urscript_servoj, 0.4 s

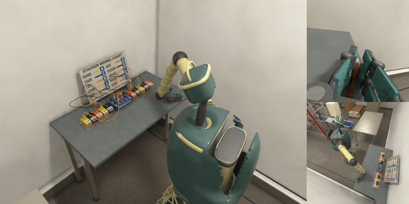R joints 115 38 -4 94 -91 -79 -17, 522 -755 880, -51 -78 -36, -84 54 0, 14. Torso joints 723. Base. Camera -202 829 2212, 42 -65 -63, -83 -55 1
servoj([2.0016, 0.6611, -0.0760, 1.6394, -1.5810, -1.3780, -0.2907])
rq_move(224)
set_torso([0.723])
set_base([0.000, 0.000, 0.0000])

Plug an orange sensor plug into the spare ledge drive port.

servoj([2.0260, 0.6500, -0.0816, 1.6563, -1.5701, -1.3852, -0.2937])
rq_move(238)
